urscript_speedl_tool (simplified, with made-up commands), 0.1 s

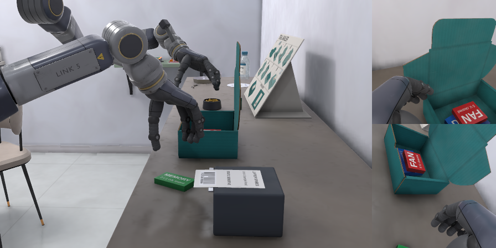R -32 248 799, 0 100 0, 75 0 66, 66, tips 15 6 124, 21 88 126, 4 88 125, -13 89 122, -27 90 109. L 25 196 1184, -7 75 -66, -97 10 22, 96, tips 16 12 123, 21 -106 124, 4 -107 125, -13 -107 122, -28 -104 102. Base. Camera 342, 0 26 97, 100 1 0

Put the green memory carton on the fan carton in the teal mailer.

right: speedl(in_tool([-0.027, -0.005, 0.006, -0.02, 0.04, -0.60]), a=5)
right: rq_move(77)
right: set_thumb([0.000, 0.000, 0.000])
right: set_index([0.000, 0.000, 0.000])
right: set_middle([0.000, 0.000, 0.000])
right: set_ring([0.000, 0.000, 0.000])
right: set_little([0.000, 0.000, 0.000])
left: speedl(in_tool([-0.011, -0.038, -0.014, 0.05, 0.33, -0.04]), a=5)
left: rq_move(0)
left: set_thumb([0.000, 0.000, 0.000])
left: set_index([0.000, 0.000, 0.000])
left: set_middle([0.000, 0.000, 0.000])
left: set_ring([0.000, 0.000, 0.000])
left: set_little([0.000, 0.000, 0.000])
set_base([0.000, 0.000, 0.00])
